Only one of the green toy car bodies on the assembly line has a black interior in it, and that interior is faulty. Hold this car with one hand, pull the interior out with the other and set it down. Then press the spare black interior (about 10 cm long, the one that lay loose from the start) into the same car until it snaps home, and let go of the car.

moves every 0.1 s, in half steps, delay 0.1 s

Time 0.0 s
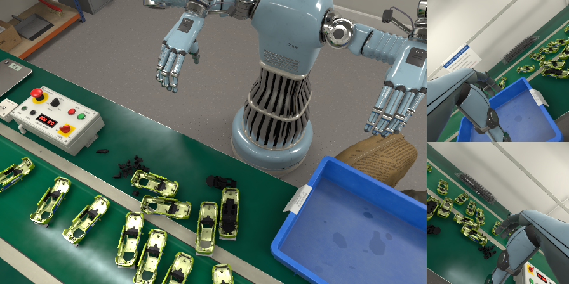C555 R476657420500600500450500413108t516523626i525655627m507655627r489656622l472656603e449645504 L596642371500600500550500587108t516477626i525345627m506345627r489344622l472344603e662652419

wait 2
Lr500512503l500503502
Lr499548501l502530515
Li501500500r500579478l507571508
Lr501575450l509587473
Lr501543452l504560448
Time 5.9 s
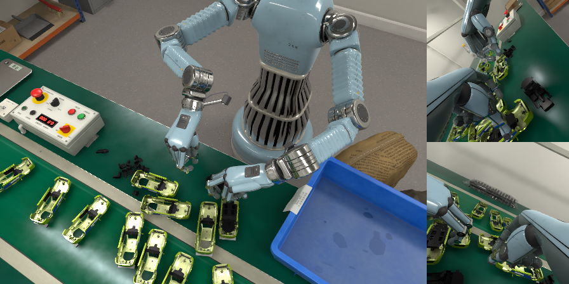C555 R480696366523597487451500413000t518574626i518599628m506568581r490563572l479560563e460671474 L509710347497599483599502490062t516450628i526372627m506371627r490437571l479439563e598684397

Rt499501500i500498499 L500526500
Rt500507498i501498499m499500498r500500497l501500498 L499520498
R501500502t500506499i501497500m499501500r500501500l501500500 L499518498
Rt500507499 L500512494
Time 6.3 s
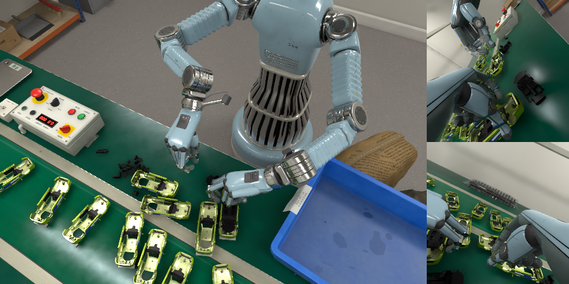C555 R480696366523597487451500413000t517574627i519596627m506569581r490563570l479561562e460671474 L509716347497598483599502490062t516450628i526372627m506371627r490437572l479439563e598687398

Rr500500501 L500504487
Rt499499500 L498498484
Rt499506498 L499500485
Rt499504499i501497499m499499500r500500499l501500499 L499500492
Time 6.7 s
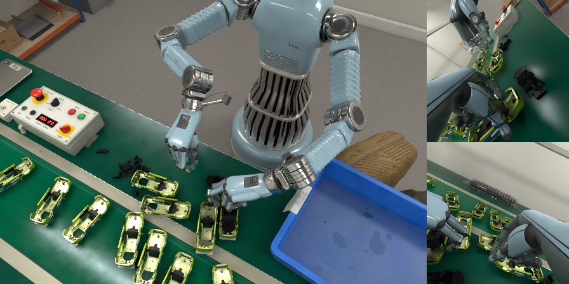C555 R480696366523597487451500413000t517577627i519595628m505570581r491563571l479560563e460671474 L509717344497599483599502490062t516450628i526372627m506371627r490437572l479439563e595685398

Rt499505499m499499497r500500497l501500497
Rm499499496r500500496l501500496 L500498500
Ri500497499m500499496r500500496 Lt500491499i500509500m500509500
Rt500503499m500499496r500500497l501500497 Lt500497500i500502500m500502500l501500499
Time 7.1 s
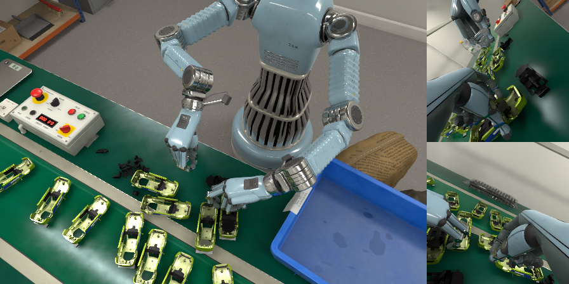C555 R480696366523597487451500413000t517580626i520593628m504570579r491563568l479561560e460671474 L508717343497598483599502490062t516450628i526372627m506372627r490437572l479439563e595685398

Rm500499496r499501497l500501497 Li500502500m500502500l501500500
Lt500497500i500503500m500502500
Rm500499496r499501498 Lt500489500i499508500m500508499r500500497l501500497
Lt500482499i499512499m500511498r500500496
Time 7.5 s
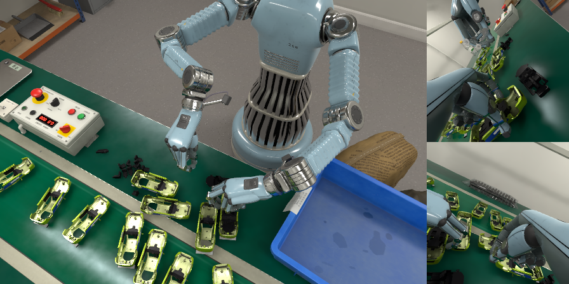C555 R480696366523597487451500413000t517580626i520593627m504570577r490563565l479562557e460671474 L508717343497598483599502490053t516446628i526376627m506376627r490437571l479439563e595685398

Lt501482499i499512499m500511498l501500496
Lt501482498i499513499m500511498r500500496l501500496
Lm500512498r500500496
Lr500500496l501500497
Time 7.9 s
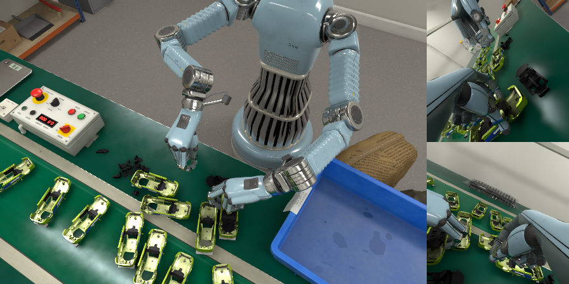C555 R480696366523597487451500413000t517580626i520593627m504570576r490563565l479562556e460671474 L509717343497598483599501490049t516442628i526377627m507378627r491437566l479439558e595685398

Rt500502499 Lr499500496l500500497
Rm500500497 L506498498500496500500
L518496496500486500500t501484499m500511499r499500496l500500497
Ri500498499 L524496495500476500500
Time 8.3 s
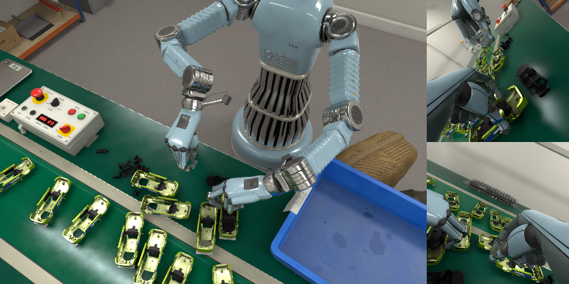C555 R480696366523597487451500413000t517580626i520593627m504570576r490563564l479562556e460671474 L509717343497599483600501491048t516442628i526377627m507378627r491438562l479439555e595685398

L519504493500470500500t501486498i499512499m499510499r500499497l501499497
Ri500499500 L507504495500466500500t500510500i501495501m500496501r500500508l501501506
L501504497500464500500t500513500m500495502r500500509l501501507
L501502497500476500500t500513500i501494500m500494501
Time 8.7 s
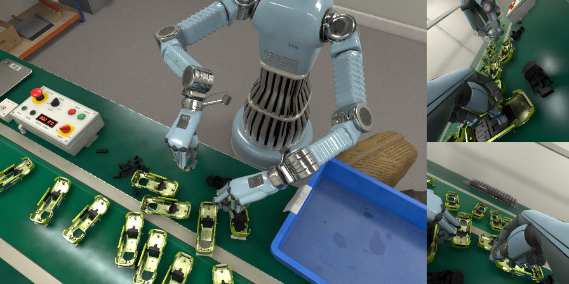C555 R480696366523597487451500413000t517580626i520593627m504570575r490563564l479562556e460671474 L512716342501598483599501513029t516432627i525386627m506386626r491438561l479439553e604688398

Lt500509500i500498500m500498500
Lr500500503l501500502
Li500501500m500501500
L500500500500500500500r500499502l501500502
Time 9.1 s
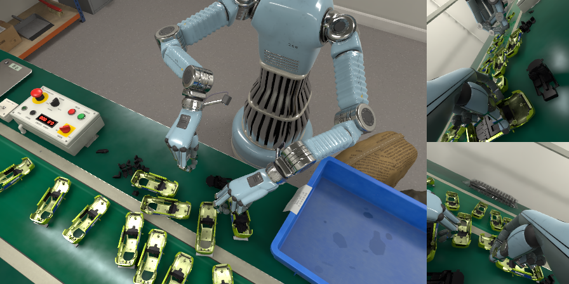C555 R480696366523597487451500413000t517580626i520593628m504570575r490563564l479562556e460671474 L512716341503598483597501523045t516443627i526381628m507381627r491438570l479440561e606689399

L498496501t500517499i500488500m500488500r500499501l501500502
L496492501t500519499
R502500499m500499499 L496490499t500518499
L496488499t500503500
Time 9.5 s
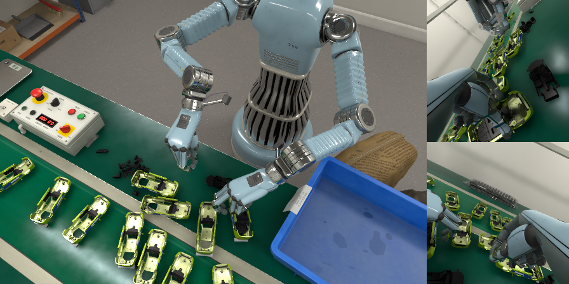C555 R480696366523597487451500413000t517580626i520593628m504570575r490563564l479562556e460671474 L512715341503598483597501523069t516456628i526370628m507371627r491437571l480440563e605688398

L496488499t500496500m500499500
R501498502 L496490499t500493501
L496490499
L496490499t500498500
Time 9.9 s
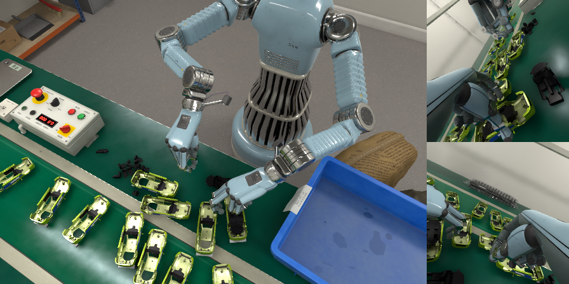C555 R480696366523597487451500413000t517580626i520593628m504570575r490563564l479562556e460671474 L511713341503598483597501523069t516455628i526369628m507369627r491437572l480440563e603687398

L496490501
hold
hold
hold
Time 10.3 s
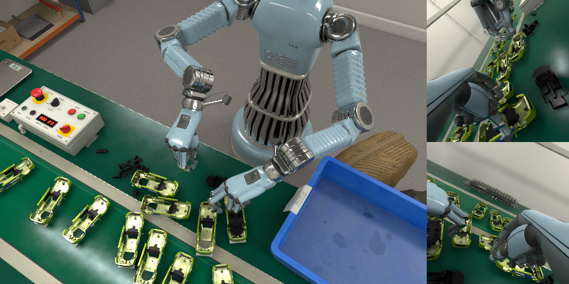C555 R480696366523597487451500413000t517580626i520593628m504570575r490563564l479562556e460671474 L510712341503598483597501523068t516453628i526369628m507369627r491437572l480440563e603686398

hold
hold
L502500499
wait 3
L507502489502510499500t500498500i500501500m500501500
L512506481504520501500t500494501i500504500m500504500r500500497l500500498
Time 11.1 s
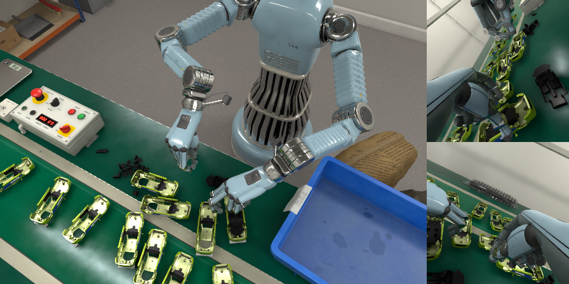C555 R480696366523597487451500413000t517580626i520593628m504570575r490563564l479562556e460671474 L510712341503598483598501522068t516453628i526369628m507369627r491437572l480440563e602686398

L510510481505520502500t500497500i500502500m500502500r499500500l500499500
L506510487503516501500t500493500i500505500m500505500r500500497l501500497
L502512493502508499500t500499500i500502500m500502500r500500501l501500501
L501514497t500501500i500500499m501500500r500500501
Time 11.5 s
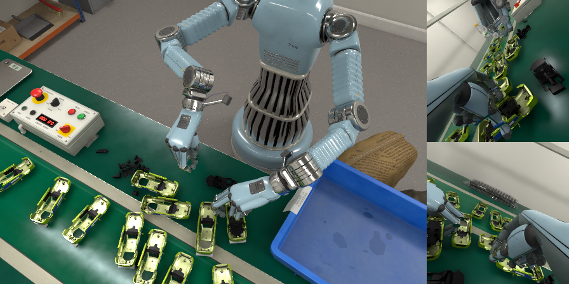C555 R480696366523597487451500413000t517580626i520593628m504570575r490563564l479562556e460671474 L512714337500599486600502509058t517447628i526373627m507373627r491437570l479439561e598684397

L500514500i500498500m500498500
L501514502
L501508502
hold
